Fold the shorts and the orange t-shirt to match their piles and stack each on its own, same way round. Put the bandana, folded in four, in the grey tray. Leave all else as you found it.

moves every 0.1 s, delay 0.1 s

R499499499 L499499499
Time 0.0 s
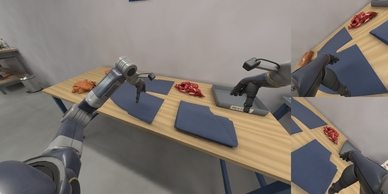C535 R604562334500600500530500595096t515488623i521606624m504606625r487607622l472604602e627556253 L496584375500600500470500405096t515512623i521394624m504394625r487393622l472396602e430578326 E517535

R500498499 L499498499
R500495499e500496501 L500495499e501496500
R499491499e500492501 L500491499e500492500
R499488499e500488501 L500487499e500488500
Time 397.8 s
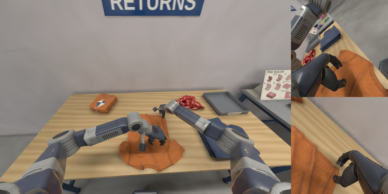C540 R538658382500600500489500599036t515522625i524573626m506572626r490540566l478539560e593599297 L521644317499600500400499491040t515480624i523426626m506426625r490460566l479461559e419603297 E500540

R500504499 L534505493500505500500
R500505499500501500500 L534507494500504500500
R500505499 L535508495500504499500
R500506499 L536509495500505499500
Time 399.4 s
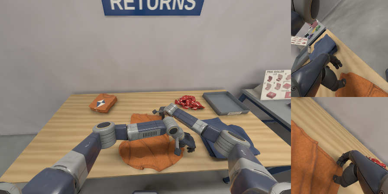C540 R538665382500600500491500600036t515522625i524573626m506572626r490540566l478539560e591602296 L561654313500600500400500510040t515480624i523426626m506426625r490460566l479461559e459601307 E500540

R499500499
R499501499
hold
R499500499
R499500499
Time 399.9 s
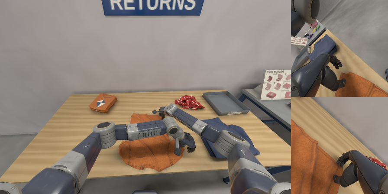C540 R538666382500600500491500600036t515522625i524573626m506572626r490540566l478539560e591602296 L561654313500600500400500510040t515480624i523426626m506426625r490460566l479461559e459601307 E500540

hold
R499500499
hold
R499500499
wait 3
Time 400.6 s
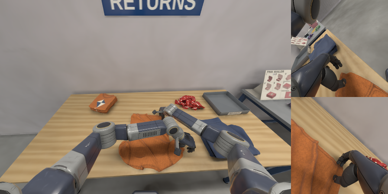C540 R538666382500600500491500600036t515522625i524573626m506572626r490540566l478539560e590603296 L561654313500600500400500510040t515480624i523426626m506426625r490460566l479461559e459601307 E500540

Rt500506500i500493500m500494500
R500500499
Rt500505500i500493500m500494500
Rt500505500i500493500m500494500
R499500498t500505500i500493500m500494500
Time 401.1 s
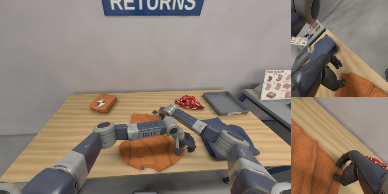C540 R538666382500600500491500600024t515527625i524566626m506566626r490540566l478539560e590603296 L561654313500600500400500510040t515480624i523426626m506426625r490460566l479461559e459601307 E500540

Rt500505500i500492500m500494500
R499500499t500505499i500492499m500494499
Rt500505499i500492499m500494499
R499500499t500505500i500493499m500494500
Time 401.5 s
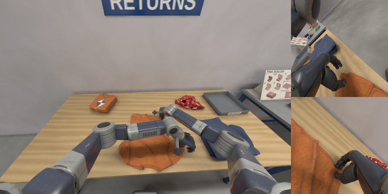C540 R538667382500600500491500600010t515533624i524557626m506559626r490540566l478539560e590603296 L561654313500600500400500510040t515480624i523426626m506426625r490460566l479461559e459601307 E500540

R499501499i500494499m500495500
Rt500504500i500495499m500495500
Rt500506500i499496499m500495500
Rt500507500i499496499m500495500
